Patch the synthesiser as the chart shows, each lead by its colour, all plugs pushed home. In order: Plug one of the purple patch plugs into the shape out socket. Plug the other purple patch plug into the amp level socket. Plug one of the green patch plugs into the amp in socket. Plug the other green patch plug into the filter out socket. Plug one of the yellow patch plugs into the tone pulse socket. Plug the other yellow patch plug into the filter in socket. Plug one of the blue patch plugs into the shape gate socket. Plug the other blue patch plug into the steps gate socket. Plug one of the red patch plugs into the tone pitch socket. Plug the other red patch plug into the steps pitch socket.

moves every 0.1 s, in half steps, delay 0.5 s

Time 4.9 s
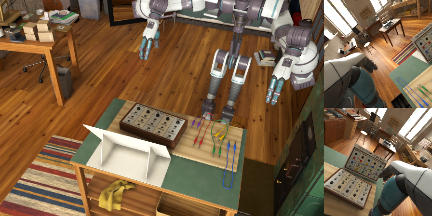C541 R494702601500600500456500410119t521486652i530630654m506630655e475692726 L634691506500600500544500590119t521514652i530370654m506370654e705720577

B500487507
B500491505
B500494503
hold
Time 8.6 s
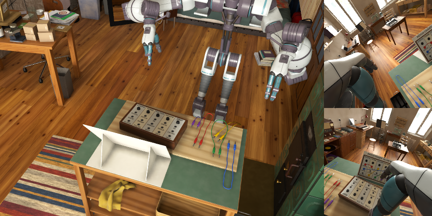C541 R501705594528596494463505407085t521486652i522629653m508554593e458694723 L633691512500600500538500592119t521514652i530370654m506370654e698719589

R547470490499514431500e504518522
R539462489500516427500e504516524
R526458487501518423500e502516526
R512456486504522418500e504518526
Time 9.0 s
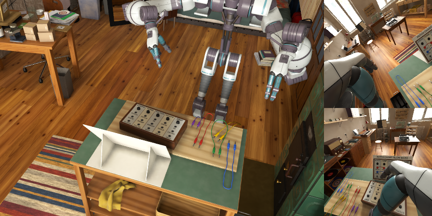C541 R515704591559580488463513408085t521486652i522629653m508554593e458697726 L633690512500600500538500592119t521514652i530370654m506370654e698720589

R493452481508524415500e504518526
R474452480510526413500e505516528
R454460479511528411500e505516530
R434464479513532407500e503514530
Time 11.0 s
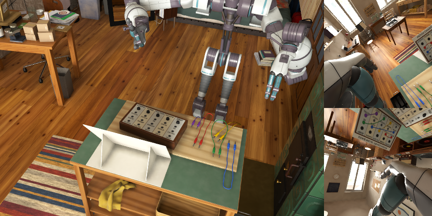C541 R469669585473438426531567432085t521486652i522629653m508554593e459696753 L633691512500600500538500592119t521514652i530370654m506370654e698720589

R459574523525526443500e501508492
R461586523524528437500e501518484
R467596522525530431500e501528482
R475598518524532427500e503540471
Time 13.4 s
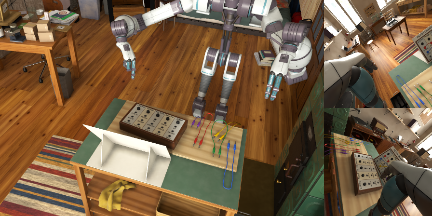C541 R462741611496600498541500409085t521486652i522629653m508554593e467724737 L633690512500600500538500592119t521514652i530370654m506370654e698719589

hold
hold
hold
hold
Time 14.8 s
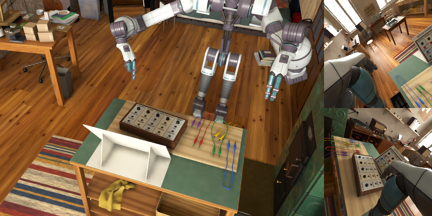C541 R463742611500600500540500408085t521486652i522629653m508554593e468725737 L633691512500600500538500592119t521514652i530370654m506370654e698720589

R598516469499558482500t500510500i500496500 L425578474488556488500
R601520471497558482500t500509500i500497500 L425580474486556488500
R599520473497558482500t500501500i500496500 L427580476484556489500
R599520473495560481500t500511500i501484499m500500497e557574466 L427580476482556491500
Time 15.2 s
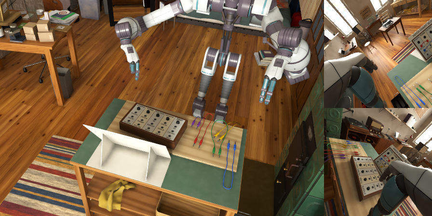C541 R472743608503600501530500405071t522493654i522615655m508554593e469728736 L628697510503600498547500588119t521514652i530370654m506370654e700719589

R599524471493560483500t500500499i499500500m500501500 L427580476481556493500
R599528471493558483500t500502499m500500501 L427582476481558495500
R599528471491558485500 L427580476481558497500
R599532471489560486500i500503500 L429582477482556499500
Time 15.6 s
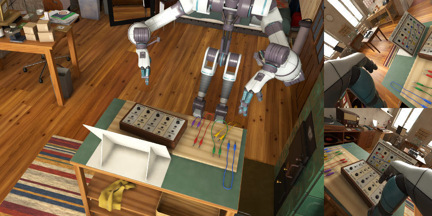C541 R493747601516599499489500401054t522506654i522607655m508554593e475737733 L613713505511599488577499564119t521514652i530370654m506370654e695722590

R597532472488560488500t500501500 L429582477480556499500
R597536472486560490500 L436580478480554501500
R598538469485560492500 L440576480482548503500
R600542469485558494500e632558451 L449568484487540504500
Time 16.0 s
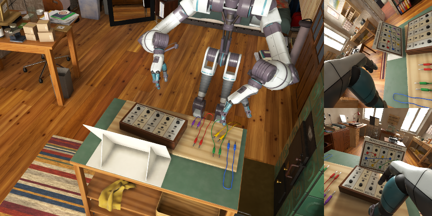C541 R515751595525596485448500414048t522510653i521603655m508555593e488753724 L597730499509595472596499528119t521514652i530370654m506370654e688726590

R600546469485558494500e634546453 L459558487489532504500
R598550469483560497500e639538456 L474542490492518503500
R600558469484560499500e643530458 L485530496496508503500
R600568469484560501500e643522460 L496516499
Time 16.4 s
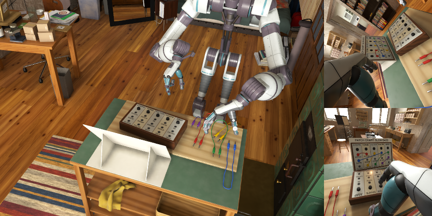C541 R535758588524591465417501445049t522510653i521606655m508554593e511770714 L582747494495591458599499487119t521514652i530370654m506370654e679728591

R598576467484558503500e639510460 L500506500500500500500
R590586467487552504500e606496456 L500500500
R576592469489544504500e554484446
R549590478492528503500e504482451
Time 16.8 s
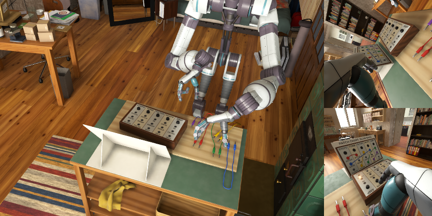C541 R554766580509584447401501485049t522511653i521606655m508554593e539781704 L572759491483587454594500465119t521514652i530370654m506370654e671729591

R526578485496514501500e480484465
R509556490e483492483
R503536495e495498497
R502522502
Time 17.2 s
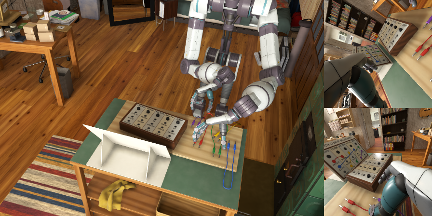C541 R573781573484577438404501527049t522511653i521606655m508554593e566783695 L572761491482586453593500464119t521514652i530370654m506370654e670730591

hold
hold
hold
hold
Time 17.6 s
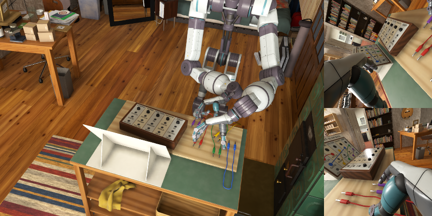C541 R580797569473573438409500540049t522511653i521606655m508554593e566780687 L572761491482587453593500464119t521514652i530370654m506370654e670730591

hold
R500502498
R498506498
R497508496
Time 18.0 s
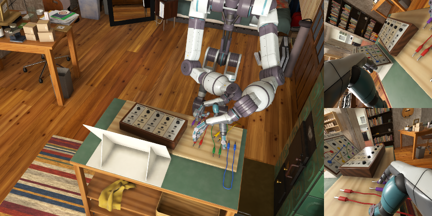C541 R580799569474574438408500540049t522511653i521606655m508554593e566780688 L572761491482587453593500464119t521514652i530370654m506370654e670730591

R495510497
R495510497500498500500
R498510498
R498510498
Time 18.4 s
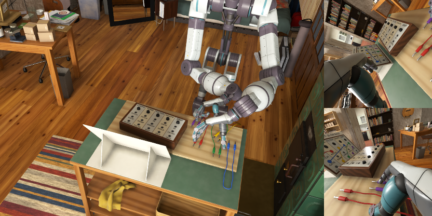C541 R580800569474574438408500540049t522511653i521606655m508554593e566780688 L572761491482587453593500464119t521514652i530370654m506370654e670730591

R497510496
R497512496
R498512498
R500510498
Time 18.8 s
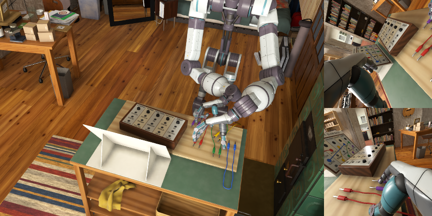C541 R579802568474574438408500539049t522511653i521606655m508554593e566780688 L572761491482587453593500464119t521514652i530370654m506370654e670730591

R500510498
R500512500
R500500500i500499500
hold
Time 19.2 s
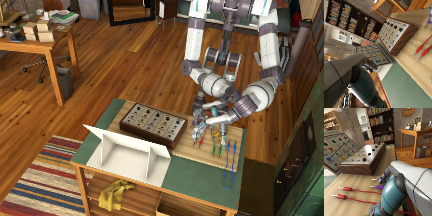C541 R579804567474574438408500539049t522511653i521606655m508554593e566781688 L572761491482587453593500464119t521514652i530370654m506370654e670730591

Rt499500500
hold
hold
hold
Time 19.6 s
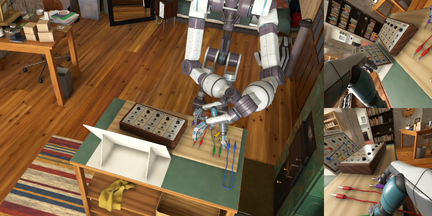C541 R579805567474574438408500539049t522511653i522606655m508554593e566781688 L572761491482587453593500464119t521514652i530370654m506370654e670730591

R506498497e494496491
R511496494e489492484
R517498491e490488475
R523500490502500500500e500488476
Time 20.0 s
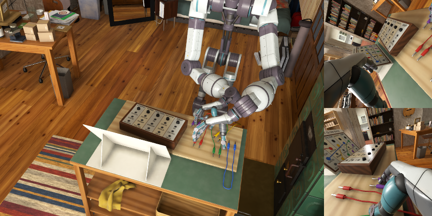C541 R579805567474574438408500539049t522511653i521605655m508554593e566781689 L572761491482587453593500464119t521514652i530370654m506370654e670730591

R531500489e501486471
R533498488e498482466
R529500489e497482470
R525500490e502486475
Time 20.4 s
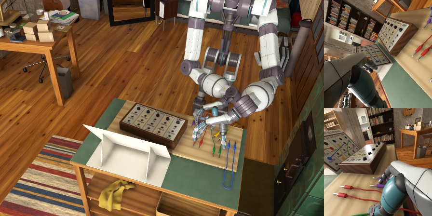C541 R580804566474574438408500539049t521511653i521605655m508554593e565780687 L572761491482587453593500464119t521514652i530370654m506370654e670730591

R513502494e502494486
hold
R500500500
hold
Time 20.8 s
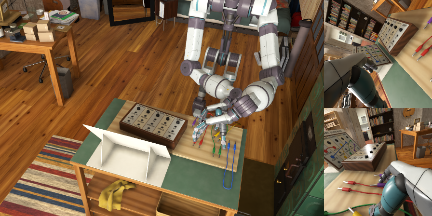C541 R586804564474574438408500539049t521511653i521606655m508554593e564777681 L572761491482587453593500464119t521514652i530370654m506370654e670730591

hold
hold
hold
hold
